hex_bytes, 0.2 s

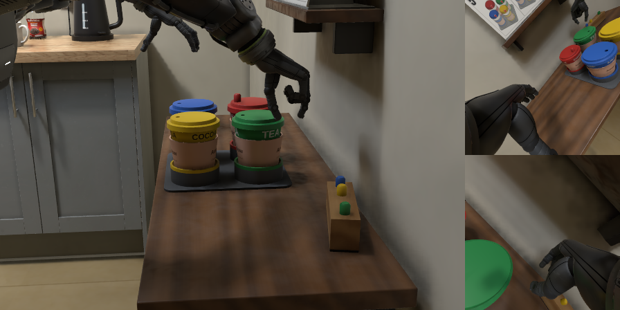R 95 225 949, 5 100 0, 99 -5 16, 16, tips 12 19 104, 13 60 105, 5 36 62, -8 34 55, -18 33 50. L -154 169 1366, 0 100 0, -98 0 18, 81, tips 13 23 96, 18 -102 96, 3 -102 97, -11 -102 95, -23 -97 78. Base. Camera 370, 0 30 95, 100 1 0

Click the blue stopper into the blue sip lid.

5F28A78F18108067BFCB9800800800800800800800800800800800800800800800800800800800800800000800800800800800800800800800800800800800800800800800800
